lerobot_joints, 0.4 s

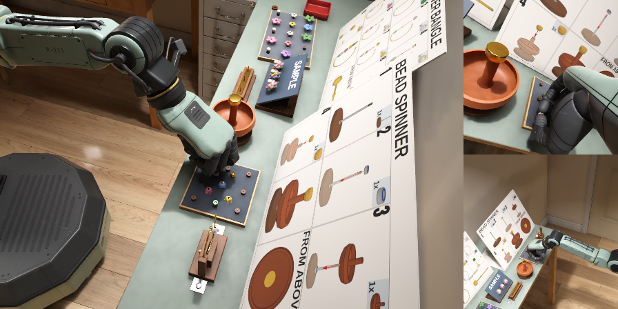R joints 17 15 87 -9 -66 15, 654 -189 24, 0 0 -100, 86 -51 0, 0, tips 23 44 128, 25 67 131, 8 52 82, -14 48 73. Torso joints 692. Camera 641 -599 598, 9 60 -80, 100 -4 8
{"j1.pos": 17.3, "j2.pos": 14.6, "j3.pos": 87.0, "j4.pos": -8.9, "j5.pos": -65.8, "j6.pos": 14.6, "grip.pos": 0, "thumb_x.pos": 22.6, "thumb_y.pos": 43.8, "thumb_z.pos": 128.3, "index_x.pos": 25.0, "index_y.pos": 67.2, "index_z.pos": 131.1, "middle_x.pos": 8.4, "middle_y.pos": 51.9, "middle_z.pos": 82.2, "ring_x.pos": -13.5, "ring_y.pos": 48.4, "ring_z.pos": 73.4, "t1.pos": 691.8}

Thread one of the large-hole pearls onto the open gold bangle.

{"j1.pos": 17.3, "j2.pos": 15.0, "j3.pos": 90.2, "j4.pos": -8.7, "j5.pos": -69.4, "j6.pos": 14.0, "grip.pos": 0, "thumb_x.pos": 22.5, "thumb_y.pos": 45.8, "thumb_z.pos": 128.0, "index_x.pos": 25.0, "index_y.pos": 65.2, "index_z.pos": 130.0, "middle_x.pos": 8.3, "middle_y.pos": 52.1, "middle_z.pos": 80.4, "ring_x.pos": -13.6, "ring_y.pos": 49.6, "ring_z.pos": 72.5, "t1.pos": 691.8}
